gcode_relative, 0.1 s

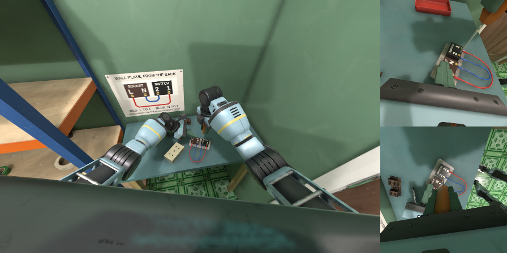R 525 -24 952, 4 3 -100, -83 -56 -5, 23. L 565 32 844, 5 -80 -59, -100 -6 -1, 0. Base. Head 6 47. Camera 85 8 1444, 68 7 -73, 10 -100 0

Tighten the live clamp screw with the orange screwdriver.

T1 G91 G1 X0.6 Y-0.4 Z1.1 A-0.2 B-0.1 C5.1 S0.0
